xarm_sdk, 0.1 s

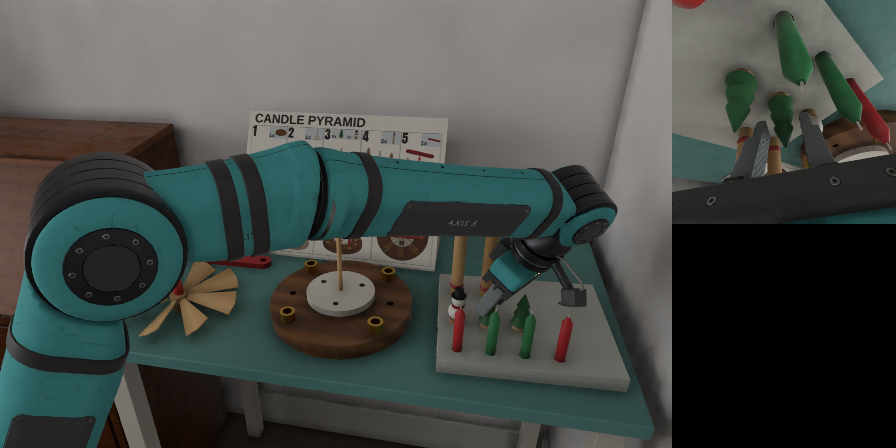R 805 -231 872, 3 42 -91, -100 9 1, 34. Camera 151 -529 1394, 63 61 -48, 68 -73 -4
arm.set_servo_cartesian([804.8, -231.2, 871.8, 179.7, 24.9, -95.3])
arm.set_gripper_position(259)

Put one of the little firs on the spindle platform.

arm.set_servo_cartesian([805.6, -230.7, 871.3, 179.7, 24.9, -95.3])
arm.set_gripper_position(0)
